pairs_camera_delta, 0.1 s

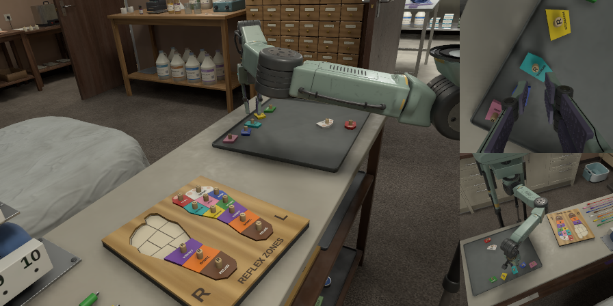R 77 -153 1170, 7 88 47, 100 -9 2, 24. Base. Camera 503, -7 -88 -47

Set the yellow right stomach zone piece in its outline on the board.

position x=+16 y=-21 z=+50 rotation rx=+0.3 ry=-1.9 rz=-0.7 | base forward=+0 left=+0 turn_left=+0.0
